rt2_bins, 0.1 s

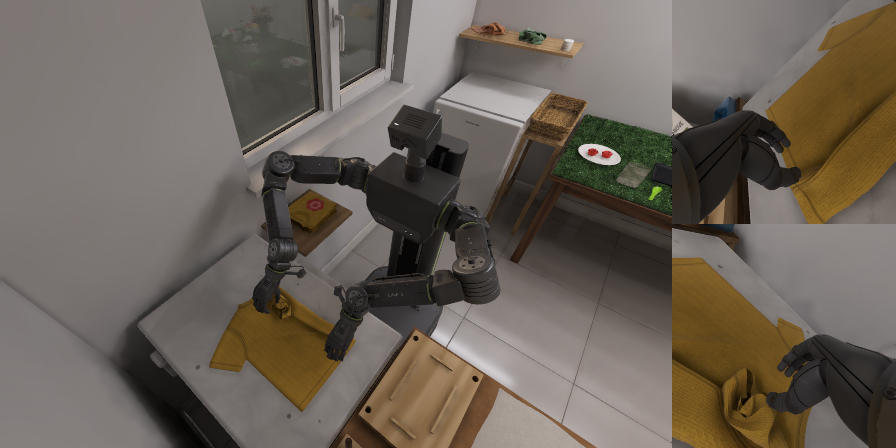R 609 -154 912, 0 0 -100, 100 1 0, 31, tips 12 18 105, 18 61 105, 3 62 105, -10 62 102, -23 63 91. L 578 88 895, 0 -1 -100, -100 -1 0, 29, tips 13 -19 104, 18 -61 105, 3 -61 105, -11 -59 102, -23 -61 92. Base. Camera 876 364 1843, -52 -45 -72, -63 77 -3

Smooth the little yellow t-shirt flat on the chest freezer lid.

0 123 129 129 128 128 128 160 128 128 128 128 128 128 128 128 128 128 128 128 128 128 128 125 128 128 128 128 128 163 128 128 128 128 128 128 128 128 128 128 128 128 128 128 128 128 128 128
